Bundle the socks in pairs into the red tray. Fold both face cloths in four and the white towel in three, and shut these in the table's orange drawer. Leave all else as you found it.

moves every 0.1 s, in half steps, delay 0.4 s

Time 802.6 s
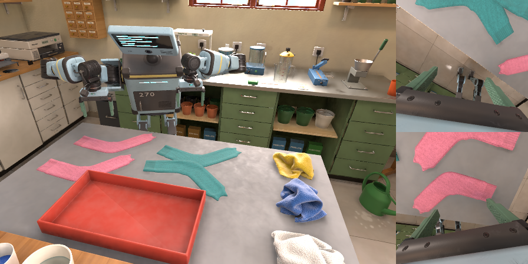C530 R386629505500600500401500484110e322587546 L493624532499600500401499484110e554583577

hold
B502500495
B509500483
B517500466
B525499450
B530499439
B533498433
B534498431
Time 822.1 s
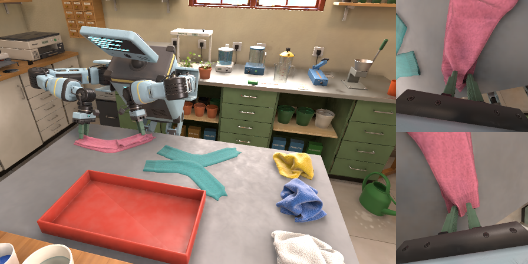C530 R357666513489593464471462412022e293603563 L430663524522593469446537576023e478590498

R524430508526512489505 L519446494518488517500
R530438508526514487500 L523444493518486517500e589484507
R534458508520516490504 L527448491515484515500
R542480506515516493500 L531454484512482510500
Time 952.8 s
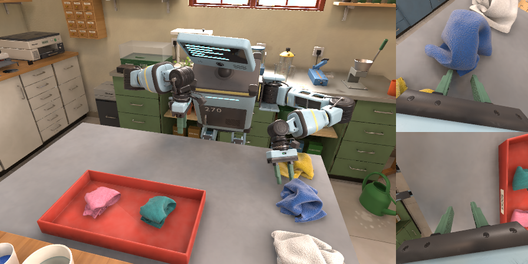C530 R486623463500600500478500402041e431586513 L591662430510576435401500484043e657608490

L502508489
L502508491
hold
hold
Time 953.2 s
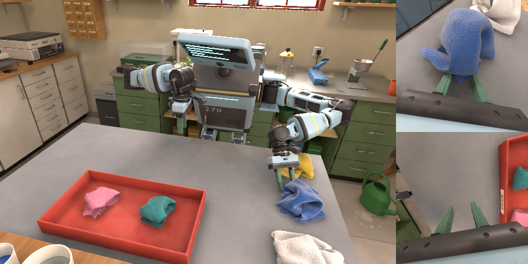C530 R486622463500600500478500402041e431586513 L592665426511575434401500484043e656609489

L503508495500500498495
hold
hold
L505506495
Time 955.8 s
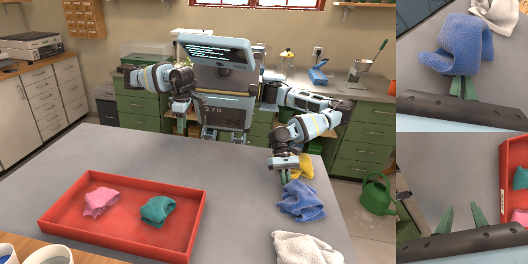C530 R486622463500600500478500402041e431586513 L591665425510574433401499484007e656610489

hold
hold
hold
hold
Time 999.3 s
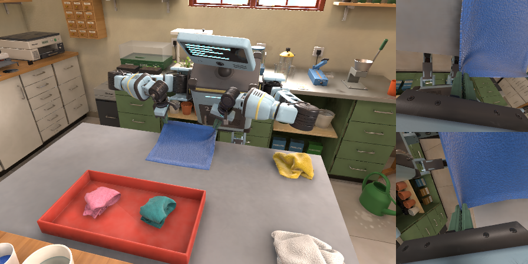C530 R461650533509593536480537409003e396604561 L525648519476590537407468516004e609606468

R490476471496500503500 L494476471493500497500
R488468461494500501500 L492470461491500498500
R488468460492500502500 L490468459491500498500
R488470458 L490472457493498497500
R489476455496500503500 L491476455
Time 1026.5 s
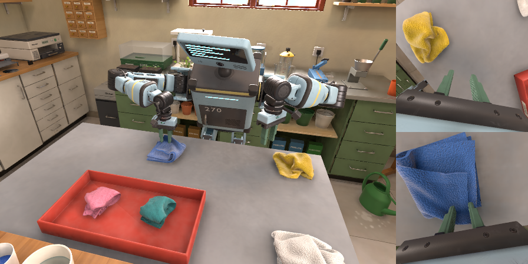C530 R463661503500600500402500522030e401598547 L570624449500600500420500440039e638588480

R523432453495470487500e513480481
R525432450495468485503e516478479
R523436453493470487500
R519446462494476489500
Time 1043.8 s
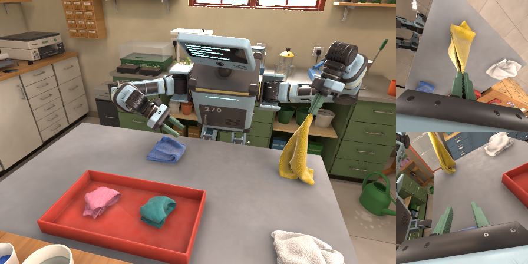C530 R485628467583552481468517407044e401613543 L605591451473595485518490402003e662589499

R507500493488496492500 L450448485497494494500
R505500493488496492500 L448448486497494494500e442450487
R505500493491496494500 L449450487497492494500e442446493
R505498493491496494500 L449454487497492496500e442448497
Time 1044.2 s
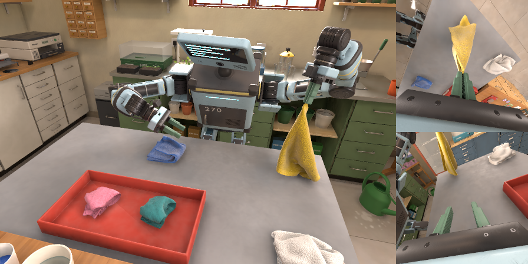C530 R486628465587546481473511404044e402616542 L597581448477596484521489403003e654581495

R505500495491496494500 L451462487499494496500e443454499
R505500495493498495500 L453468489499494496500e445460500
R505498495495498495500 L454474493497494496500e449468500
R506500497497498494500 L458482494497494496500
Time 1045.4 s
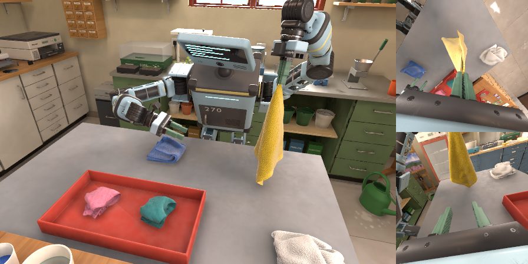C530 R489628462592533479478500402047e403622541 L569563442488597480533484407003e622559490

R502502500500500498503 L476522501
L480518500502496500500
L484514499504496499500
L490510500
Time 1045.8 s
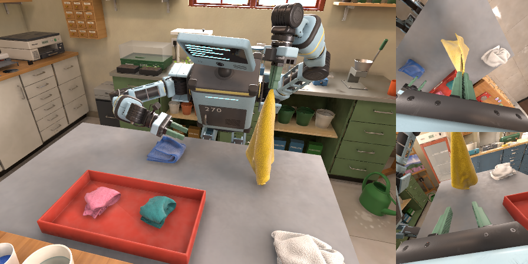C530 R490628462592532479478500402047e403623541 L563568442492598482536486408003e617560488

hold
hold
hold
L500498500
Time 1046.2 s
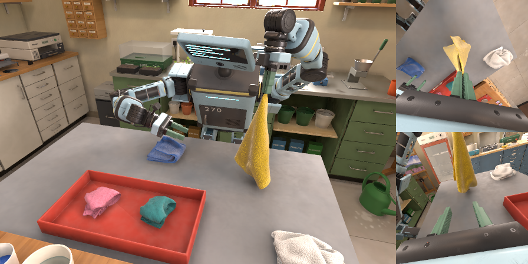C530 R490628462593531479478500402050e403623541 L558571442493598484538488408003e615561487

hold
hold
hold
hold
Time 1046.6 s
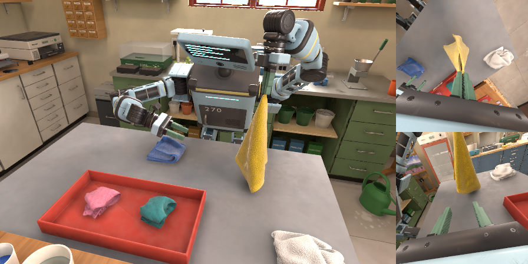C530 R490628462593531479478500402050e403623541 L558572442493598484538488408003e615561487

hold
hold
hold
hold
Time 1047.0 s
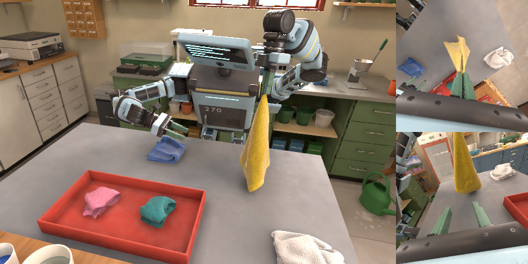C530 R490628462593531479478500402050e403623541 L558571442493598484538488408003e614561487

hold
hold
hold
hold
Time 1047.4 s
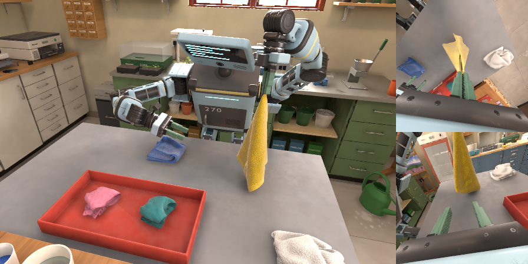C530 R490628462593531479478500402050e403623541 L558571442493598484538488408003e614561487

hold
hold
hold
hold
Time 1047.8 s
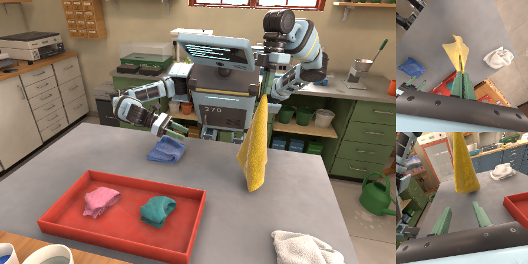C530 R490628462593531479478500402050e403623541 L558571442493598484538488408003e614561487

hold
hold
hold
hold
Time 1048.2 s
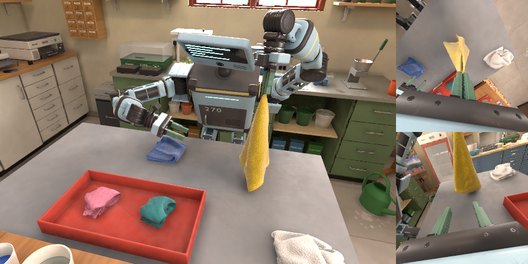C530 R490628462593531479478500402050e403623541 L558571442493598484538488408003e614561487

hold
hold
hold
hold
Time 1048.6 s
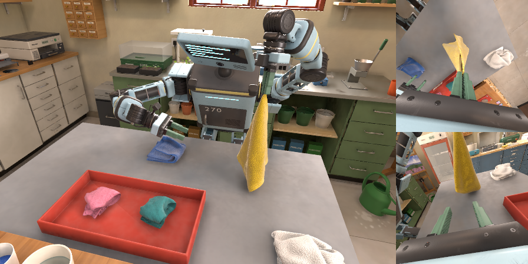C530 R490628462593531479478500402050e403623541 L558571442493598484538488408003e614561487

hold
hold
hold
hold
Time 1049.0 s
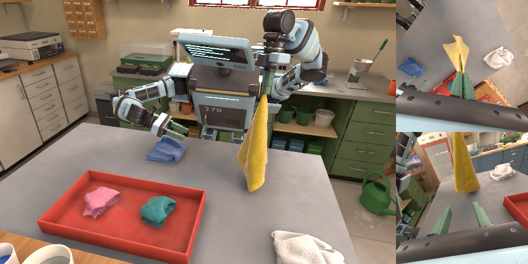C530 R490628462593531479478500402050e403623541 L558571442493598484538488408003e614561487

hold
hold
hold
hold
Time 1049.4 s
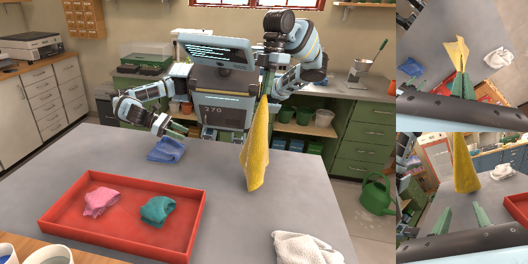C530 R490628462593531479478500402050e403623541 L558571442493598484538488408003e614561487

hold
hold
hold
hold
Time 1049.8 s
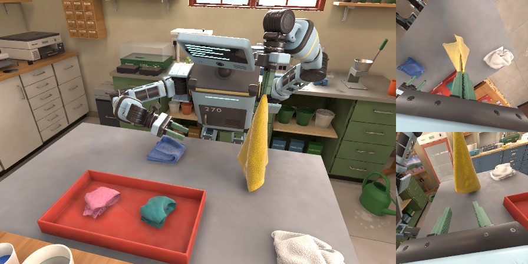C530 R490628462593531479478500402050e403623541 L558571442493598484538488408003e614561487

L500494500498490502500
L498488500499482504500
L498484500499476506500
L498482500498474509500
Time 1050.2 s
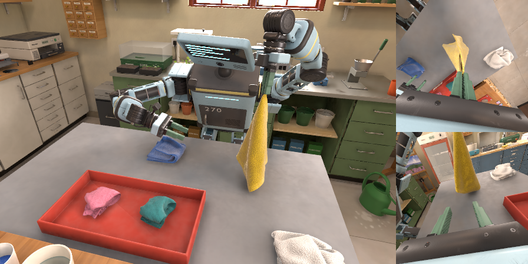C530 R490628462593531479478500402050e403623541 L558571442493598484538488408003e614561487

L498480500498474509500
L498478500498472511500
L496480501498472511500
L498480500500472510500
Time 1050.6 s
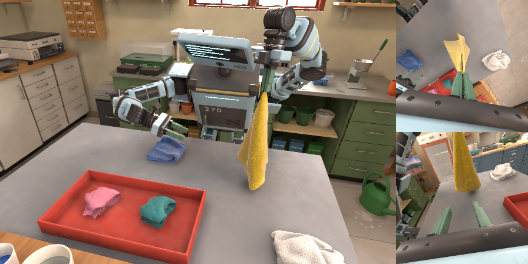C530 R490628462593531479478500402050e403623541 L558569442491598482551489415003e614560487

L498482500500470510500
L498484500500470510500
L498486500502470510500
L498490500502470510500
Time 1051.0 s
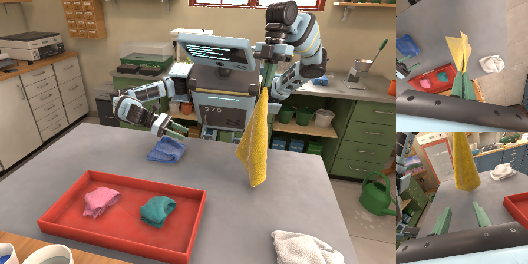C530 R490628462593531479478500402050e403623541 L557565442488597479568493427003e614558489

L498494500502470508500
L500496500503472507500e499504496
L500498500503472507500
L500502498505472507500
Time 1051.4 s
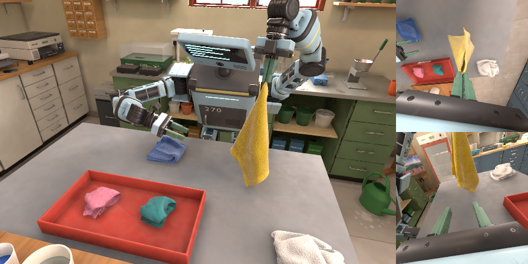C530 R490628462593531479478500402050e403623541 L557561442486596477583499444003e613556490

L500500500505472505500
L500500500503472506500
L500500500503472507500
L502500500503472507500
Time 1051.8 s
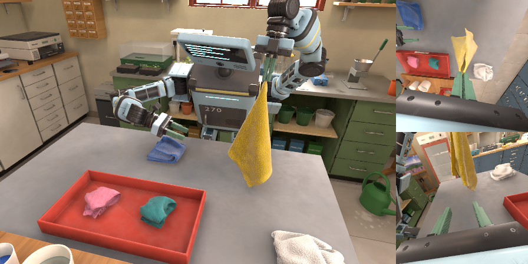C530 R490628462593531479478500402050e403623541 L557561442485596476593505463003e613556490

L500500500503472507500
L500500500503474507500
L500498500505474507500e497504496
L500498500505472507500
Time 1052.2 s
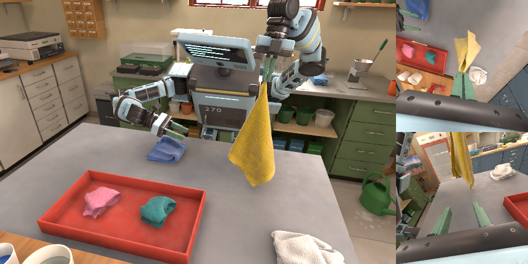C530 R490628462593531479478500402050e403623541 L557561442485596477598511483003e613556490

L498500500503472506500
L500500500503472506500
R500500500 L500500502503472507500
L500500500505472507500
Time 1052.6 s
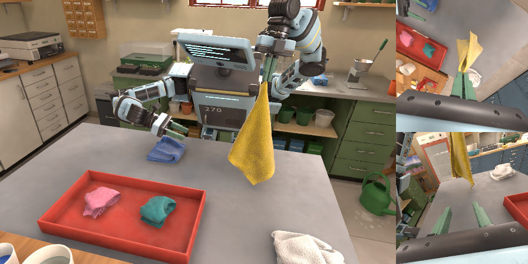C530 R490628462593531479478500402050e403623541 L557561442485596477599517503003e614556490

L500500500505472507500
L500500500503472507500e499504496
L500500500503472506500
L500502500505472505500
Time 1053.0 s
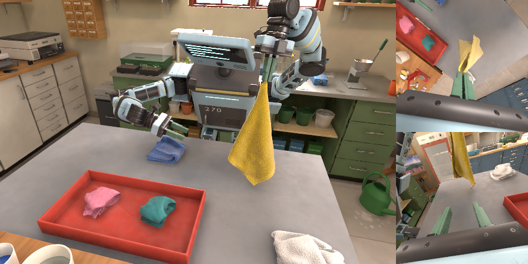C530 R490628462593531479478500402050e403623541 L557561442485596476595521524003e614556490

L500506500505470507500
L500510500505470507500
L502516500505470507500
L500518500507468505500
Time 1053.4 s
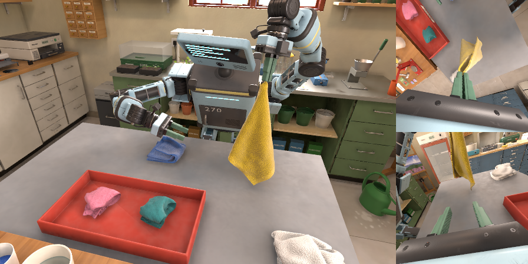C530 R490628462593531479478500402050e403623541 L557561442485596477587524544003e613557490

L500518500507470505500
L500518500507472505500
L500516500505474505500
L500514500505480503500
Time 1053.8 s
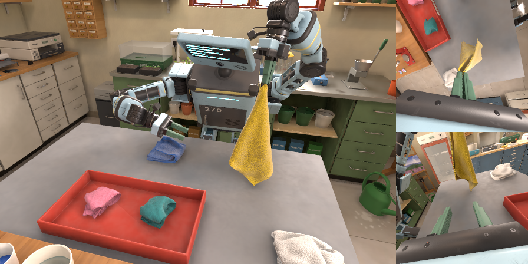C530 R490628462593531479478500402050e403623541 L557563442486596478573526563003e614557490

L500508500502488502500
L500502500
hold
hold
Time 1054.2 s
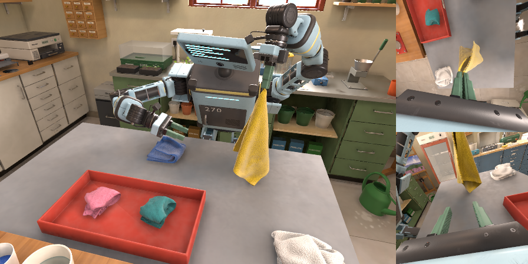C530 R490628462593531479478500402050e403623541 L557567442487597479558524578003e616558489

hold
hold
hold
hold
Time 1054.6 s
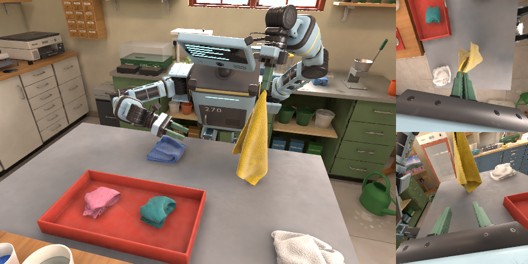C530 R490628462593531479478500402050e403623541 L557568442487597480555524580003e616558489

hold
hold
hold
hold
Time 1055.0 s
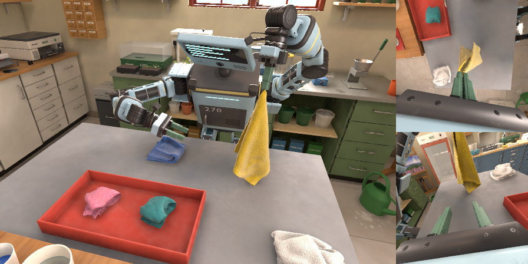C530 R490628462593531479478500402050e403623541 L557568442487597480555524580003e616558489

hold
hold
hold
hold
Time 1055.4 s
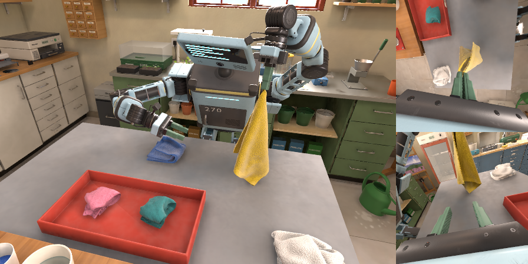C530 R490628462593531479478500402050e403623541 L557568442487597480555524580003e616558489

hold
hold
hold
hold
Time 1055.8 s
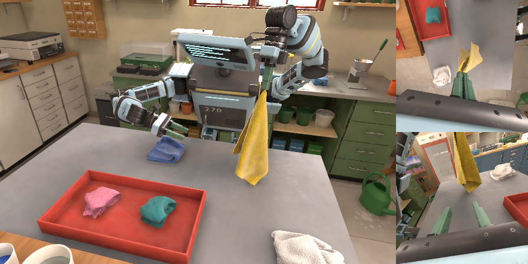C530 R490628462593531479478500402050e403623541 L557568442487597480555524580003e616558489

hold
hold
hold
hold
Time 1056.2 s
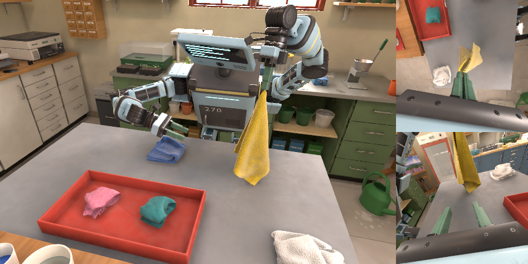C530 R490628462593531479478500402050e403623541 L557568442487597480555524580003e616558489

hold
hold
hold
hold
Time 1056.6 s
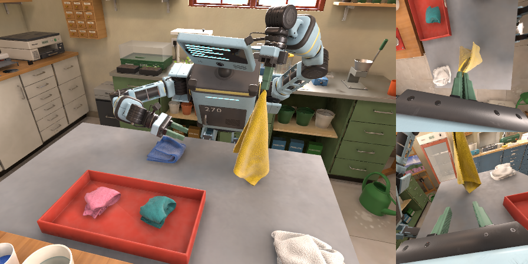C530 R490628462593531479478500402050e403623541 L557568442487597480555524580003e616558489

hold
R517504484500494500500e512498477
R533508471500490500500e527502452
R545510461500486498500e537506440
R547512456500486498500e545512436
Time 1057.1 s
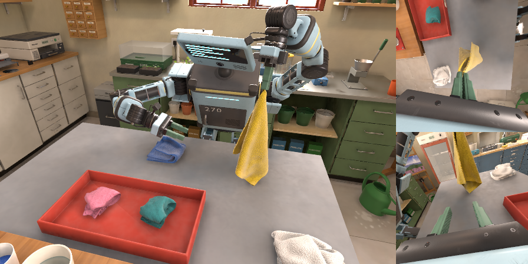C530 R490628462593531479478500402050e403623541 L557568442487597480555524580003e616558489

R549510456500486498500e551512435
R549510458500486500500e553508439
R550512464500486500500e554506443
R549512470500488498500e550508454
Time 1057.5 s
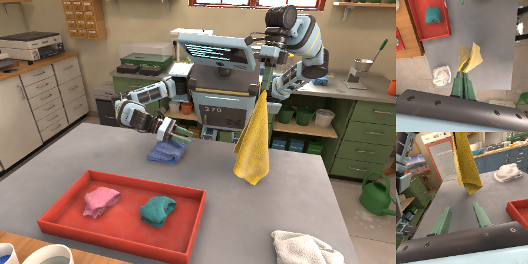C530 R497630456594531487486500401050e408624532 L557568442487597480555524580003e616558489

R547510481500490498500e544508463
R544510487500492498500e537506470
R543512492500492498500
R542512494500492498497
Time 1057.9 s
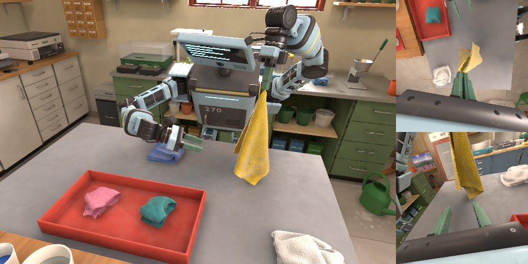C530 R509633447595530498498500400050e422626516 L557568442487597480555524580003e616558489

R540510494500492500500
R540508496500492500500
R536508497500494498500
R528508497500496498500
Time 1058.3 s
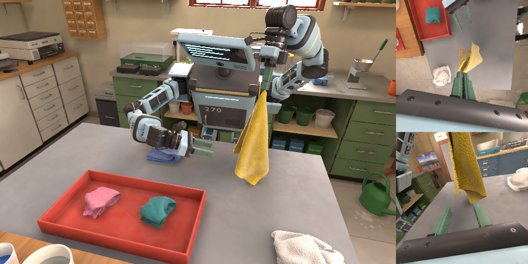C530 R517635445596528503503500400050e428627512 L557568442487597480555524580003e616558489

R516504497
R506500499
hold
hold
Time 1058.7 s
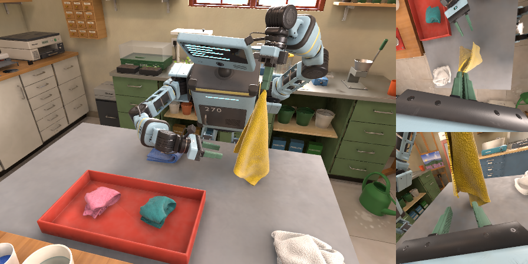C530 R526637444596528509509500400047e437629507 L557568442487597480555524580003e616558489

hold
hold
hold
R511502502500500500497
R523502504
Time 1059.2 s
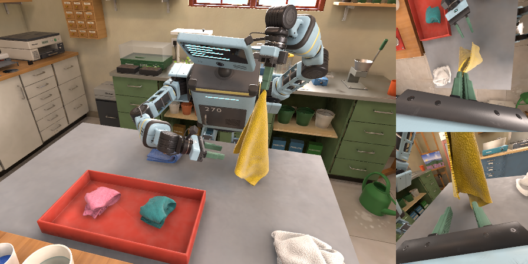C530 R527637444596528509509500400047e438629506 L557568442487597480555524580003e616558489

R532502506
R534504506500500500497
R536504507
R536504507
R534504506
R531504504500500500497
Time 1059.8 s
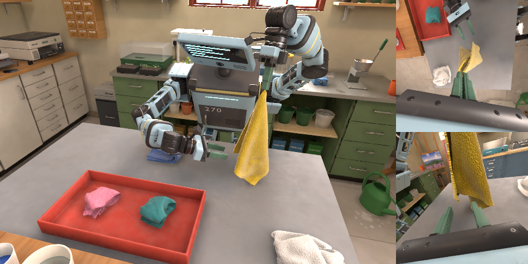C530 R530637444596528509509500400044e439630506 L557568442487597480555524580003e616558489

R529502505
R525502503
R515502503
hold
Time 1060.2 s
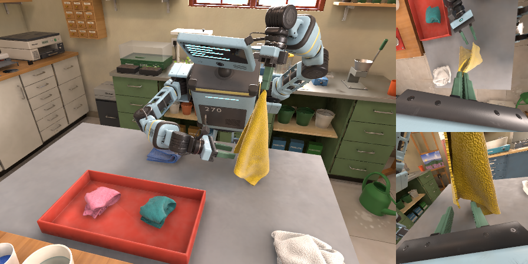C530 R538638446596527509509500400041e442631504 L557568442487597480555524580003e616558489

hold
hold
R500500500500500500492
hold
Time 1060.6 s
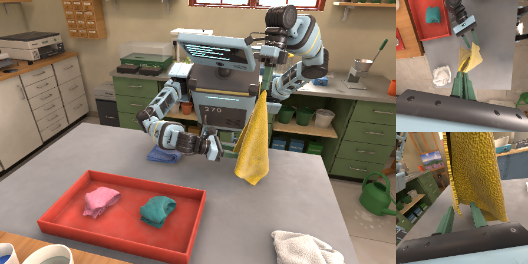C530 R543639447596527509509500400038e445632503 L557568442487597480555524580003e616558489

hold
hold
R498500500500500500489
hold
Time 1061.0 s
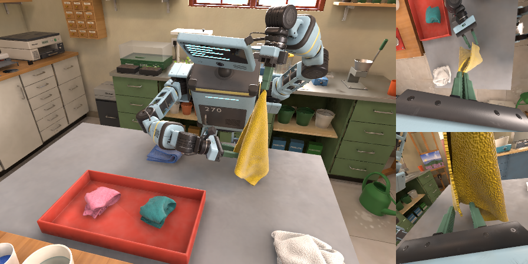C530 R543639447596527509509500400030e445632503 L557568442487597480555524580003e616558489

R498500502500500500490
hold
hold
R500502500
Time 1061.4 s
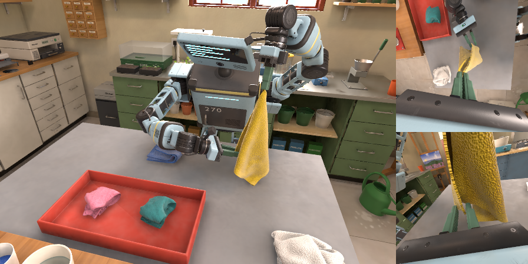C530 R543639447596527509509500400019e445632503 L557568442487597480555524580003e616558489

R500502500500500500495
hold
hold
hold
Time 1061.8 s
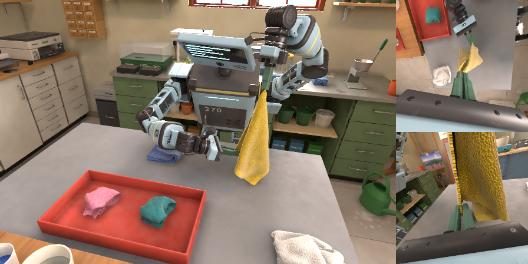C530 R543639447596527509509500400008e445632503 L557568442487597480555524580003e616558489

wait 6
R482490503499502506500e480478504 L502502498
R464480505496506513500e461462510 L501502496498498502500
R450474506495508515500e452456515 L501502494
R448474506495508517500 L501504494
